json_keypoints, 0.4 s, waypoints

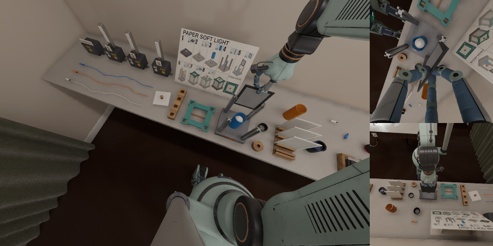R 429 62 282, -4 0 -100, 100 2 -4, 1, tips 0 -10 147, 6 5 146, -6 5 146. Base. Camera 24 231 702, 34 13 -93, 37 -93 0
{"arm": {"points": [434.1, 61.1, 402.0, 418.8, 61.4, 282.5, 439.7, 61.8, 281.7], "thumb": [0.0, -10.1, 146.9], "index": [6.0, 4.8, 145.6], "middle": [-5.8, 4.9, 145.9]}, "base": [0.0, 0.0, 0.000]}

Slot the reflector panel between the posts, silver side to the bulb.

{"arm": {"points": [434.1, 61.1, 328.0, 419.5, 61.5, 208.4, 439.5, 61.8, 207.7], "thumb": [0.0, 1.9, 140.8], "index": [-4.9, -3.3, 137.8], "middle": [6.0, -3.3, 137.9]}}
